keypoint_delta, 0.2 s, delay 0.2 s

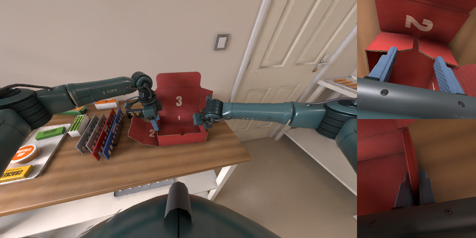R 119 432 445, -3 84 54, 99 -4 12, 10. L -103 393 411, 14 99 2, -9 -1 100, 62. Base. Head 0 42. Camera 475, 0 67 74, 100 0 0

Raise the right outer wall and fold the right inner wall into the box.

R496516501511501499502500498 L500508500498501503499499494 B500500500
